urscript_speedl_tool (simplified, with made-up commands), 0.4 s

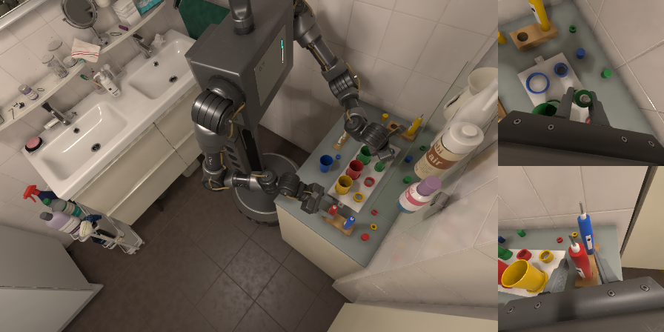R 174 992 303, 78 53 -34, -40 0 -91, 48. L 424 970 514, 50 87 6, 13 0 -99, 27. Base. Camera 1093, -14 88 46, 99 16 0

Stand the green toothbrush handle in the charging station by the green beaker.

right: speedl(in_tool([0.000, 0.000, 0.000, 0.00, 0.00, 0.00]), a=5)
right: rq_move(143)
left: speedl(in_tool([-0.012, 0.001, 0.020, 0.00, 0.00, 0.00]), a=5)
left: rq_move(207)
set_base([0.000, 0.000, 0.000])
